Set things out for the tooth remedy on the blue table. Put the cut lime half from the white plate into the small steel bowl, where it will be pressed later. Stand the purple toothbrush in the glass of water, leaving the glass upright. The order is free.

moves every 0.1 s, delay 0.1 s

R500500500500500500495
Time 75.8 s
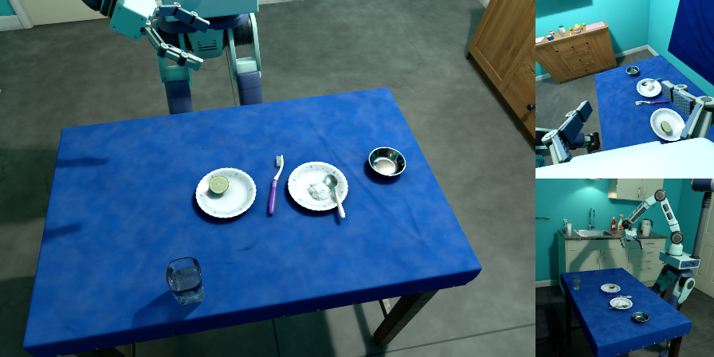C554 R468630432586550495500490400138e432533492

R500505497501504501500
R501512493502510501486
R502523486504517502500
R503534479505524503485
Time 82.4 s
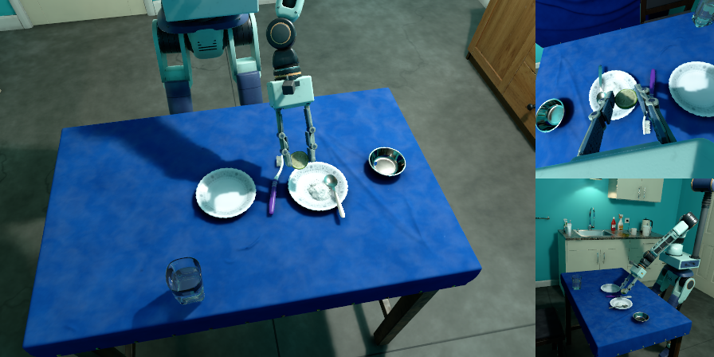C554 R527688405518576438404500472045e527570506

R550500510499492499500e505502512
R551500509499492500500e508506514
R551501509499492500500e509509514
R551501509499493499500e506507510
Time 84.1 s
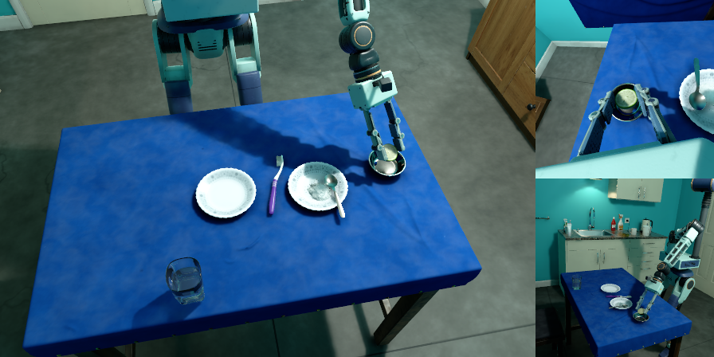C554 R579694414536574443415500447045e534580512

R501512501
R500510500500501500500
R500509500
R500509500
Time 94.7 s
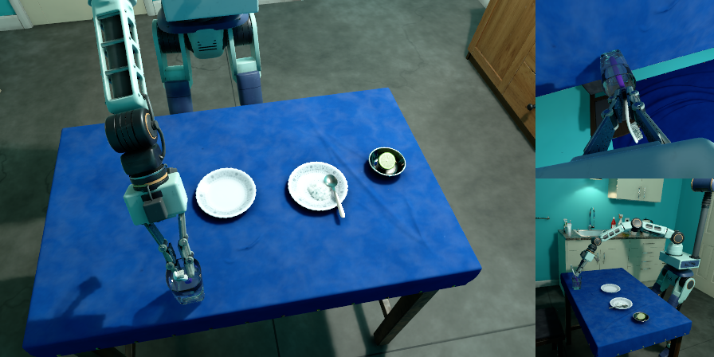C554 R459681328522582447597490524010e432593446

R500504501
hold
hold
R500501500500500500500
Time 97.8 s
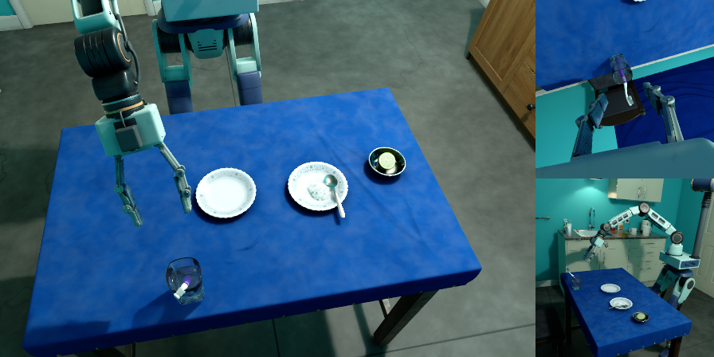C554 R452655346522582447597490524080e422563462

hold
hold
hold
hold
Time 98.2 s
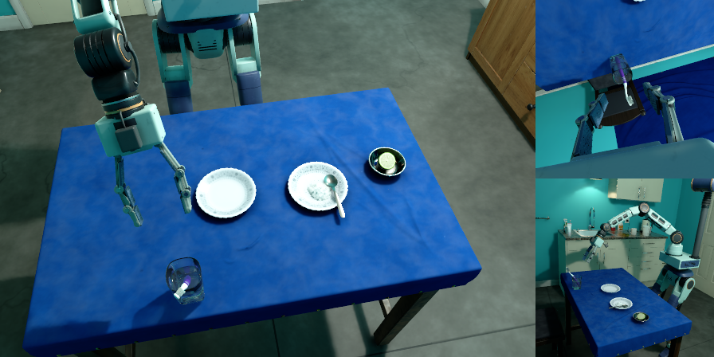C554 R452655346522582447597490524080e422563462

hold
hold
hold
hold
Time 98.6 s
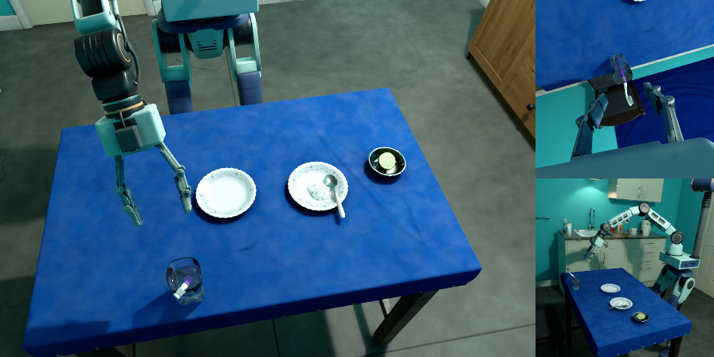C554 R452655346522582447597490524080e422563462

done
